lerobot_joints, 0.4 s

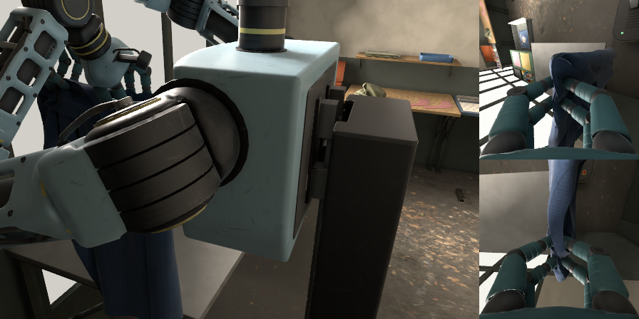R joints 118 20 -98 74 -68 104 146, 507 -96 1341, 0 -9 -100, 4 100 -9, 1, tips 18 -12 129, 19 6 128, -19 10 129, -19 -7 128. L joints 65 12 -43 123 84 -98 5, 314 -77 1335, -3 -64 -77, 3 77 -64, 2, tips 18 9 128, 19 -9 129, -19 -10 129, -19 7 128. Torso joints 890. Base. Camera -93 481 1512, 31 -86 -40, -94 -35 3
{"right_j1.pos": 118.2, "right_j2.pos": 19.7, "right_j3.pos": -97.7, "right_j4.pos": 73.6, "right_j5.pos": -68.2, "right_j6.pos": 103.5, "right_j7.pos": 146.0, "right_grip.pos": 1, "right_thumb_x.pos": 18.5, "right_thumb_y.pos": -11.5, "right_thumb_z.pos": 128.7, "right_index_x.pos": 18.6, "right_index_y.pos": 5.8, "right_index_z.pos": 128.0, "right_middle_x.pos": -18.6, "right_middle_y.pos": 9.9, "right_middle_z.pos": 128.9, "right_ring_x.pos": -18.6, "right_ring_y.pos": -7.4, "right_ring_z.pos": 128.2, "left_j1.pos": 64.9, "left_j2.pos": 11.8, "left_j3.pos": -42.7, "left_j4.pos": 123.3, "left_j5.pos": 83.9, "left_j6.pos": -97.5, "left_j7.pos": 5.5, "left_grip.pos": 2, "left_thumb_x.pos": 18.1, "left_thumb_y.pos": 9.1, "left_thumb_z.pos": 128.1, "left_index_x.pos": 18.6, "left_index_y.pos": -8.9, "left_index_z.pos": 128.9, "left_middle_x.pos": -18.6, "left_middle_y.pos": -10.3, "left_middle_z.pos": 129.4, "left_ring_x.pos": -18.6, "left_ring_y.pos": 7.0, "left_ring_z.pos": 127.6, "t1.pos": 889.8, "forward.pos": 0.0, "left.pos": 0.0, "turn_left.pos": 0.0}

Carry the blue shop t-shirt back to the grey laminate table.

{"right_j1.pos": 117.7, "right_j2.pos": 20.1, "right_j3.pos": -97.7, "right_j4.pos": 74.5, "right_j5.pos": -68.6, "right_j6.pos": 103.0, "right_j7.pos": 146.4, "right_grip.pos": 0, "right_thumb_x.pos": 18.1, "right_thumb_y.pos": 12.1, "right_thumb_z.pos": 115.0, "right_index_x.pos": 18.6, "right_index_y.pos": -26.5, "right_index_z.pos": 102.5, "right_middle_x.pos": -18.6, "right_middle_y.pos": -24.8, "right_middle_z.pos": 103.1, "right_ring_x.pos": -18.6, "right_ring_y.pos": 25.7, "right_ring_z.pos": 103.3, "left_j1.pos": 64.0, "left_j2.pos": 12.3, "left_j3.pos": -43.0, "left_j4.pos": 123.7, "left_j5.pos": 83.4, "left_j6.pos": -97.1, "left_j7.pos": 5.0, "left_grip.pos": 0, "left_thumb_x.pos": 18.2, "left_thumb_y.pos": -12.1, "left_thumb_z.pos": 115.6, "left_index_x.pos": 18.6, "left_index_y.pos": 25.7, "left_index_z.pos": 103.3, "left_middle_x.pos": -18.6, "left_middle_y.pos": 25.8, "left_middle_z.pos": 102.5, "left_ring_x.pos": -18.6, "left_ring_y.pos": -24.3, "left_ring_z.pos": 104.1, "t1.pos": 848.0, "forward.pos": 0.0, "left.pos": -0.1, "turn_left.pos": 0.0}
